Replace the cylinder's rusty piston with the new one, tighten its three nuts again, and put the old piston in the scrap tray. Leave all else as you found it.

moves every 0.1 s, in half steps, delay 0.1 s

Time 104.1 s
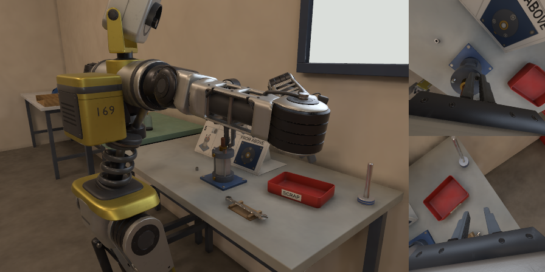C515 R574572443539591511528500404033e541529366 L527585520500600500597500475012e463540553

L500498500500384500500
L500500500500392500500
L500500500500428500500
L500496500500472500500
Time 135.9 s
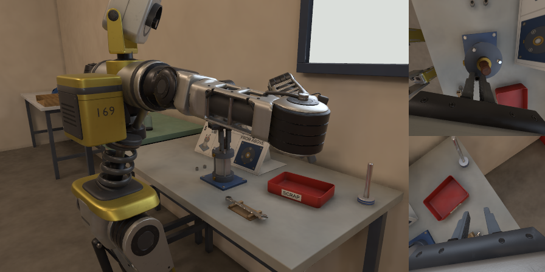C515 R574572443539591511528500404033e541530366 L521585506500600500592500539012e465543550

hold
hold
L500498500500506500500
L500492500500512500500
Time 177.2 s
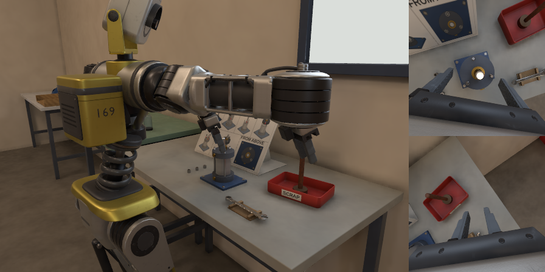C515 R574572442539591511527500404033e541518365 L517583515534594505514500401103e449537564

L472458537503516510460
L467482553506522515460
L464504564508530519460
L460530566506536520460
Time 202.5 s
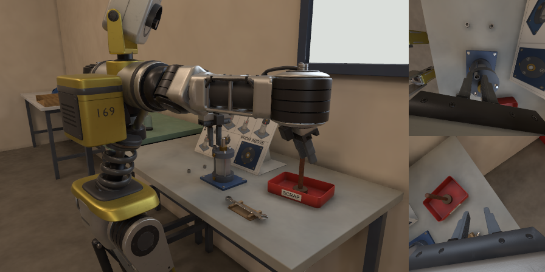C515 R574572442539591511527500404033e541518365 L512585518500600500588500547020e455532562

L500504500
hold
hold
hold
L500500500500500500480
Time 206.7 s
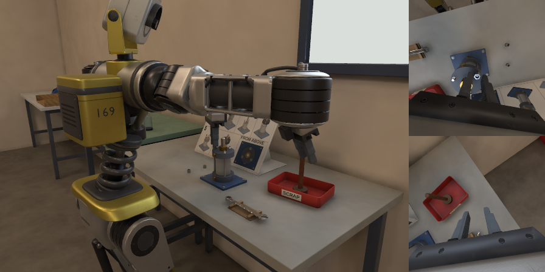C515 R574572442539591511527500404033e541518365 L512584518500600500469500595020e456523563

L500500500500380500500
L500500500500380500500
L500500500500380500500e500498500
L500500500500380500500
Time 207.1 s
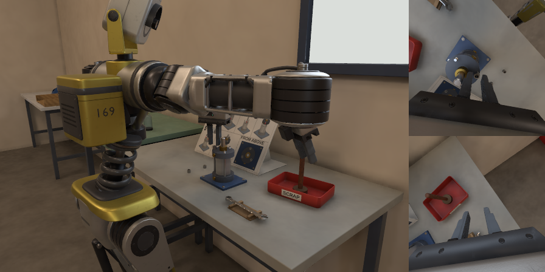C515 R574572442539591511527500404033e541518365 L512583518500600500407500536020e456524563

L500500500500380500500
L500502500500380500500
L500500500500380500500
L500500500500380500500
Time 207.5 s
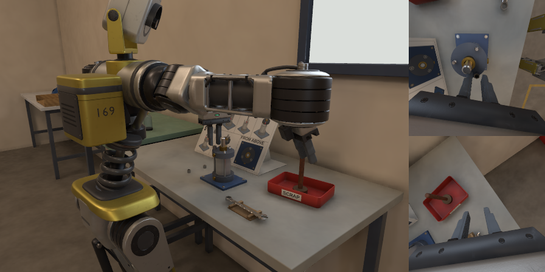C515 R574572442539591511527500404033e541518365 L512584518500600500414500449020e456524563

L500500500500380500500
L500500500500380500500
L500500500502380499500
L500500500501380502500e502500499
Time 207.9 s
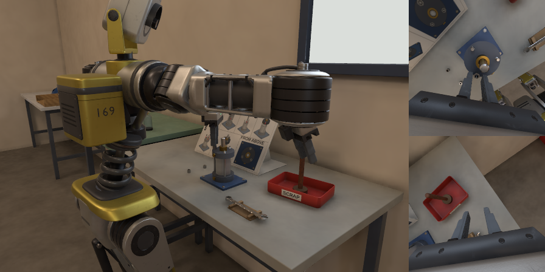C515 R574572442539591511527500404033e541518365 L512584518500600499486499401020e455525563

L500500500500380500500
L500500500500380500500
L500500500500380500500
L500500500500380500500
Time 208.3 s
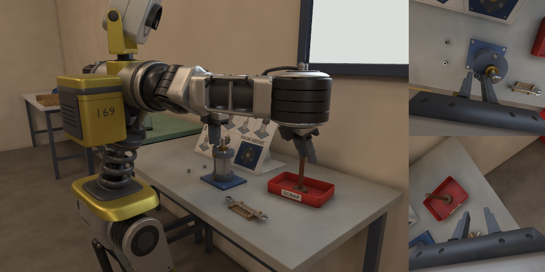C515 R574572442539591511527500404033e541518365 L512583518500600500569500427020e455526563

L500500500500380500500
L500500500500382500500
L500504500500394500500
L500508500500416500500e500500500
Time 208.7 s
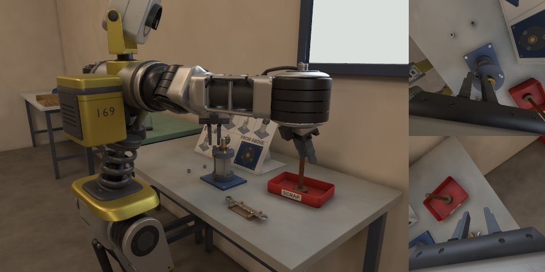C515 R574572442539591511527500404033e541518365 L512583518500600500600500508020e455528563

L500512500500446500500e500500500
L500512500500476500500e500504500
L500510500e503510496
Le500502500
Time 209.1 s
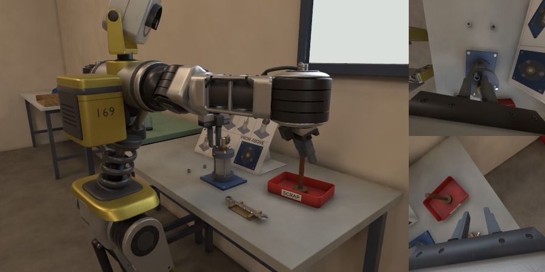C515 R574572442539591511527500404033e541519365 L512586518500600500587500549020e455529563

hold
L500500500
hold
L500500500500500500480
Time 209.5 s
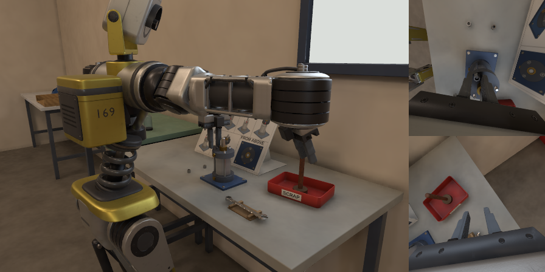C515 R574572442539591511527500404033e541519365 L512586518500600500587500549020e455529563

hold
hold
hold
L500500500500526500500
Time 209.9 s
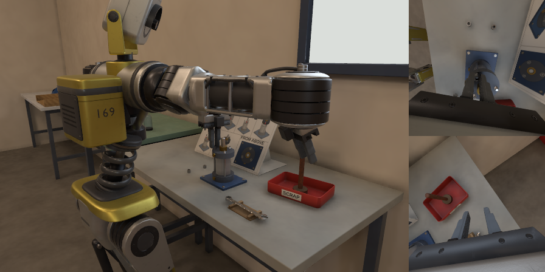C515 R574572442539591511527500404033e541519365 L512586518500600500587500549012e455529563

L500500500500574500500
L500500500500608500500
L500500500500618500500
L500500500500620500500
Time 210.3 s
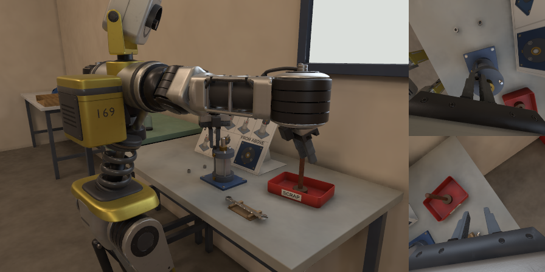C515 R574572442539591511527500404033e541519365 L512586518500600500600500505012e455528563

L499500498500620500500
L499500498500620500500
L499500498500620500500
L500500500500620500500
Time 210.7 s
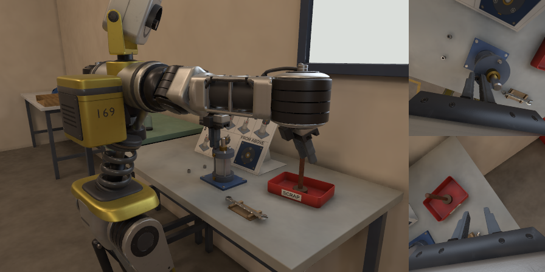C515 R574572442539591511527500404033e541519365 L512586518500600500566500425012e455527563

L500500500500620500500
L500500500500620500500
L500500500500620500500
L500500500500620500500
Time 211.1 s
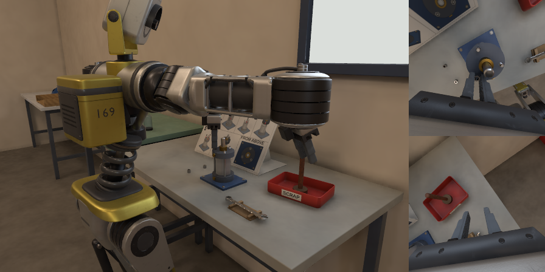C515 R574572442539591511527500404033e541519365 L512586518500600500494500400012e456526563

L500500500500620500500
L500500500500618500500e504488498
L500500500500618500500
L500500500500620500500
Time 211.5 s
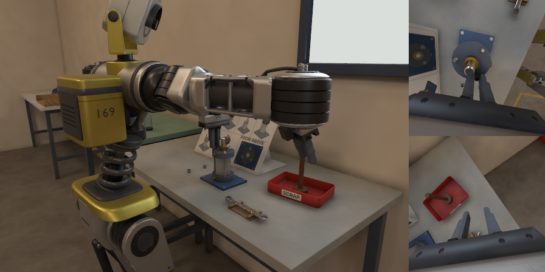C515 R574572442539591511527500404033e541519365 L512586518500600500412500452012e456524563

L500500500500620500500
L500500500500620500500
L500500500500620500500
L500500500500608500500
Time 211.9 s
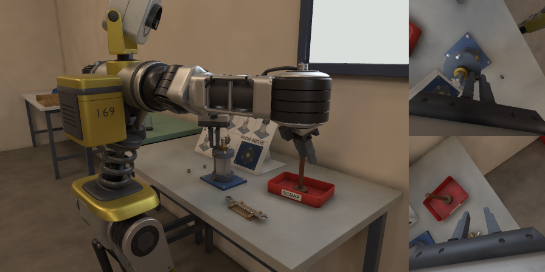C515 R574572442539591511527500404033e541518365 L512586518500600500408500539012e456523563

L500500500500588500500
L500500500501572502500
L500500500501566502500
L500500500500558500500
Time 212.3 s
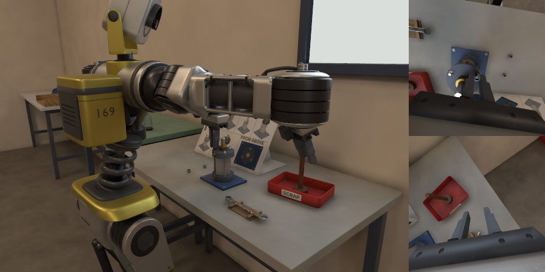C515 R574572442539591511527500404033e541518365 L512586518500600500453500588012e456523563

L500500500500550500500
L500500500500536500500
hold
hold
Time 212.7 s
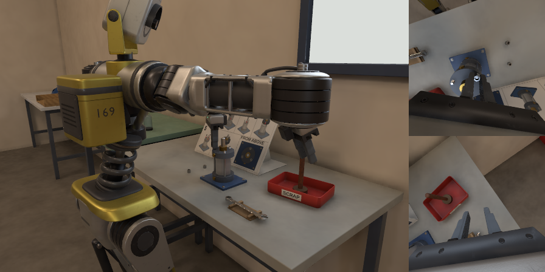C515 R574572442539591511527500404033e541518365 L512586518500600500487500599013e456523563

L500500500500502500500
hold
hold
L500500500500472500500
L500500500500446500510
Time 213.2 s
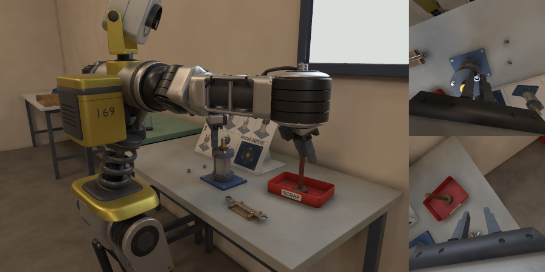C515 R574572442539591511527500404033e541518365 L512586518500600500489500599013e456523563

L500500500500458500504
hold
hold
hold
